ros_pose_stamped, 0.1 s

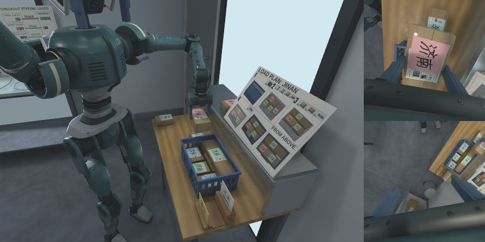R 371 -190 722, 0 0 -100, 0 100 0, 110. L 390 268 245, -1 2 -100, 72 69 1, 78. Base. Camera 764 -528 775, -43 72 -54, 86 51 0
right_pose: {position: {x: 0.3707, y: -0.1900, z: 0.7216}, orientation: {x: 0.001, y: 1.000, z: 0.000, w: 0.000}}
right_gripper: {position: 0.1100}
left_pose: {position: {x: 0.3895, y: 0.2677, z: 0.2450}, orientation: {x: -0.391, y: -0.920, z: -0.006, w: 0.006}}
left_gripper: {position: 0.0775}
base: {forward: 0.0000, left: 0.0000, turn_left: 0.000}

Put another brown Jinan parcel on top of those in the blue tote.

right_pose: {position: {x: 0.3704, y: -0.1901, z: 0.7214}, orientation: {x: 0.001, y: 1.000, z: 0.001, w: 0.000}}
left_pose: {position: {x: 0.4080, y: 0.2171, z: 0.2210}, orientation: {x: -0.378, y: -0.926, z: -0.004, w: 0.001}}
left_gripper: {position: 0.0639}
